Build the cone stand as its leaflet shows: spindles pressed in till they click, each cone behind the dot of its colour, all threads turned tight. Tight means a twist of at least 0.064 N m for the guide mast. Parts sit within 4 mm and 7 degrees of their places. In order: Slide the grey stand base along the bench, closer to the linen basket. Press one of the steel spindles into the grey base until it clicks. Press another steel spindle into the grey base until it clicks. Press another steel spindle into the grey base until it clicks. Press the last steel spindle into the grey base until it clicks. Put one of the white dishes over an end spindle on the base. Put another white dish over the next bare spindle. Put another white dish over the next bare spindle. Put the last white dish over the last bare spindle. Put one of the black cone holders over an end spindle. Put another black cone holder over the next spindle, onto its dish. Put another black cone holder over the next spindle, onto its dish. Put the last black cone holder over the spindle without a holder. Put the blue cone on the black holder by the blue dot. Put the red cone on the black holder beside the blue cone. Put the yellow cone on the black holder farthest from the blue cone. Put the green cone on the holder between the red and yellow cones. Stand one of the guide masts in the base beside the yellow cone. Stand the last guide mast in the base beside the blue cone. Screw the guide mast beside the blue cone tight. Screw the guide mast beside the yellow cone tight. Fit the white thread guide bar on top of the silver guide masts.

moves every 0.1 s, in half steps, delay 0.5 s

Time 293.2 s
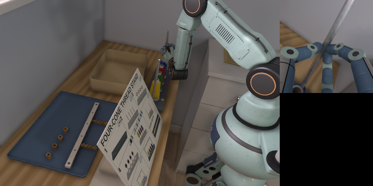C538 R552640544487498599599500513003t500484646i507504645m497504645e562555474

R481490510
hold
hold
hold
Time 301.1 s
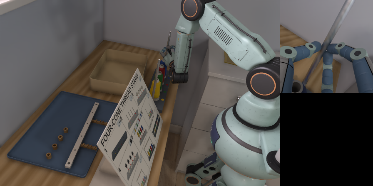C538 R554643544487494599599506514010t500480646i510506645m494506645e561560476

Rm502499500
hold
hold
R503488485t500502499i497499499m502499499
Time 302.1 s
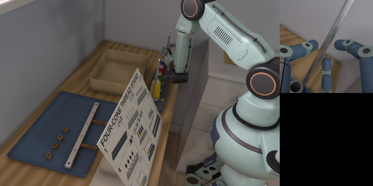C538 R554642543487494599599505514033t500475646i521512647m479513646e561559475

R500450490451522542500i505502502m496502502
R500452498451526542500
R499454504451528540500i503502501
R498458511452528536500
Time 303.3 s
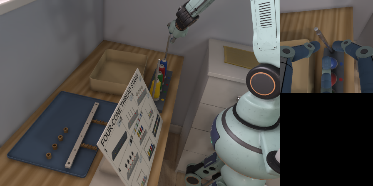C538 R555616533499569572568553450025t500479646i518510646m482510646e590509439

R491468528452534515500
R492470532454532513500
R492476534459528510500
R494494532465522507500
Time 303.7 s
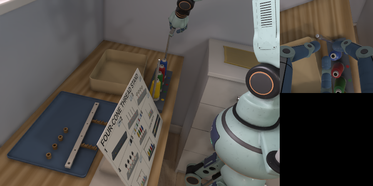C538 R555611536501583556553547429025t500479646i518510646m482510646e592509441

R497514525470516504500
R499526515478512500500
R499526506484508501500
R498516502492504502500
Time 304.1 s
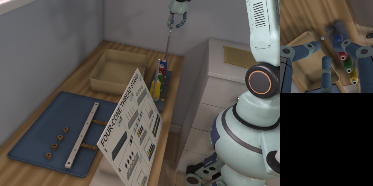C538 R553604541501597526529524407026t500479646i518510646m482510646e591515452

hold
hold
hold
R500526500500502498500
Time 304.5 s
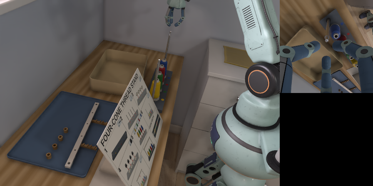C538 R552605546501600503515503401025t500479646i518510646m482510646e588525466

R502550500
R500564500500500500500
R500562500
R500552500
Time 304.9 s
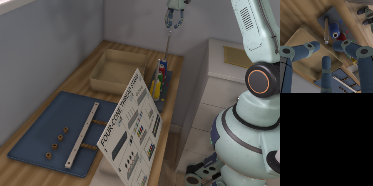C538 R552607546500600500513500401025t500479646i518510646m482510646e587527469

R500536500
R500518500
hold
hold
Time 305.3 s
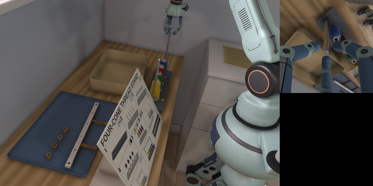C538 R552618546501600499513499401025t500479646i518510646m482510646e586529470

R502500500t500504500i496498500m504498500
hold
R500500500t500504500i496498500m504498500
Rt500504500i496498500m504498500
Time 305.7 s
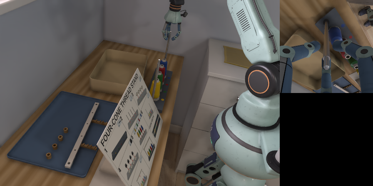C538 R552625546500600499513499401025t500479646i518510646m482510646e585532472

Rt500504500i496498500m504498500
Rt500504500i496497500m504497500
Rt500504500i496497500m504497500
Rt500504500i496497500m505497500
Rt500501500i499499499m502499499
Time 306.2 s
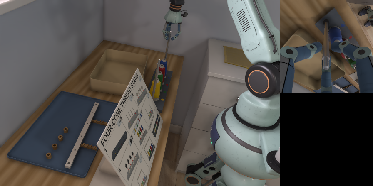C538 R552625546500600499513499401017t500483646i515509646m486508647e585531472

Rt500503498i494497497m506496496
R500502500t500507496i490494494m511494493
Rt500510495i487493493m513492492
Rt500509495
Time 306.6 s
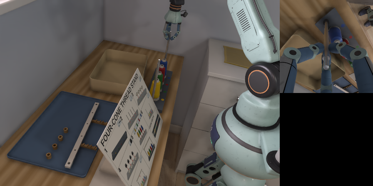C538 R552625546500600499513499401009t500487647i511506647m489506648e585531472

Rt500507496i490495494m510494494
Rt500505497i492496495m508495495
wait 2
R500500500500546500500
R500500500500592500500
R500500500500606500500
R500500500500606500500t500507497i490495495m510493495
R500500500500608500500t500508497i489495494m511492494
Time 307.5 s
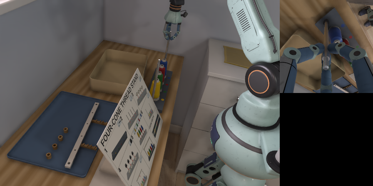C538 R552625546500600499513499401007t500488646i510505646m490506646e585531472

R500500502500608500500t500509496i488495493m511492493
R500500500500608500500
R502500500500610500500m510491493
R502500500500608500500
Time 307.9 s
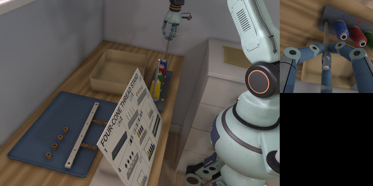C538 R552625546500600500451500413007t500488646i510505646m490506646e585531472

R500500500500608500500
R500500500500608500500
R502500500500608500500
R502500500500608500500
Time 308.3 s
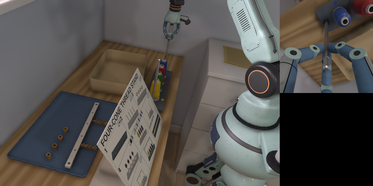C538 R552625546500600500403500476006t500488646i510505646m491506646e585531472

R500500500500608500500
R500500500500608500500
R502500500500608500500i487496493m510490493
R502500500500608502500
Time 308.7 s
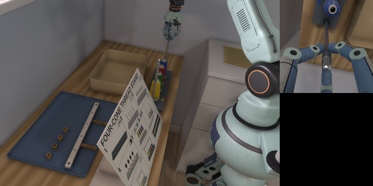C538 R552625546501600500416501555006t500488646i510505646m491506646e585531472

R500500500500608502500
R500500500500608500500
R500500500500608500500
R500500500500608500500
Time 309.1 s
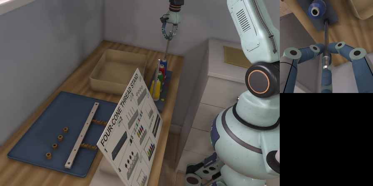C538 R552625546501600500483501599006t500488646i510505646m491506646e585532472

R500500500500608500500
R500500500500608500500
R500500500500608500500
R500500500500608500500
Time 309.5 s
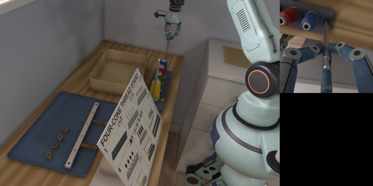C538 R552625546501600499561500579006t500488646i510505646m491506646e585532472

R500500500500608500500
R500500500500608500500
R500500500500600500500
R500500500500562500500
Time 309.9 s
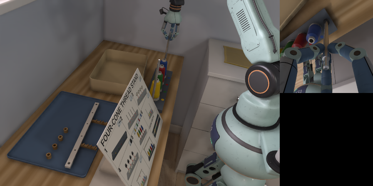C538 R552625546500600499600500510006t500488646i510505646m490506646e585532472

R500500500500522498500
R500500500500504498500i487497494m510490493
hold
Rt500506497i490498496m507492495
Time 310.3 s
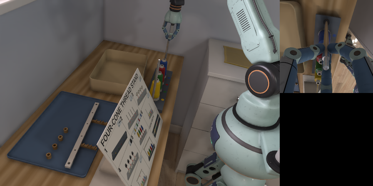C538 R552625546500600499576499435006t500488646i510505646m490506646e585532472

Rt500502499i497499499m503497499
R500500500500494500500t500499500i501500500m499501500
R500500500500456500500t500497500i503501500m497502500
R500500500500414500500t500497500i503502500
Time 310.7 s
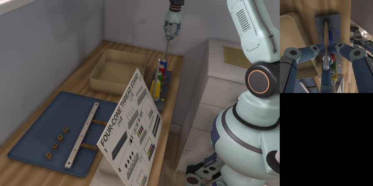C538 R552625546501600499562499422006t500488646i510505646m490506646e585532472

R500500500500396500500
R500500500500394502500i502501500m498501500
R500500500500390502500t500499500m498501500
R500500500500390500500i501501500
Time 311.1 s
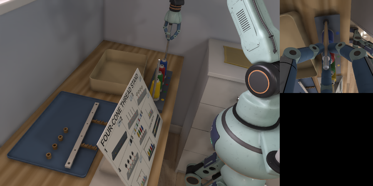C538 R552625546501600499567499426009t500487646i511506647m489506647e585532472

R500500500500392500500i501501500
R500500500500392500500
R500500500500392500500
R500500500500392500500
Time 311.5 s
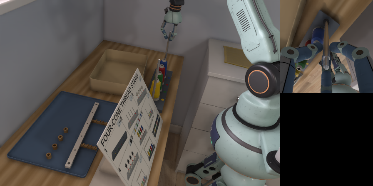C538 R552625546500600499600500494015t500484646i513507646m487508647e585532472

R500500500500392500500
R500500500500392500500
R500500500500392500500
R500500500500392500500
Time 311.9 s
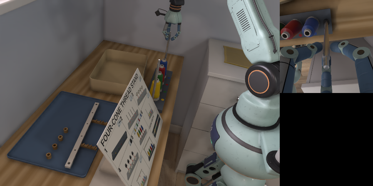C538 R552625546500600500572500569017t500484646i514508646m486508647e585531472

R500500500500392500500
R500500500500392498500
R500500500500392498500
R500502500500392500500
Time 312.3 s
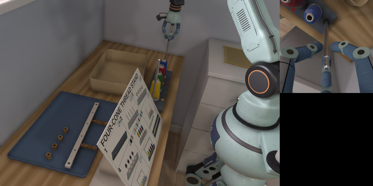C538 R552625546500600500499500600017t500484646i515508646m485508647e585531472

R500500500500392500500
R500500500500392500500
R500500500500390500500
R500500500500392500500
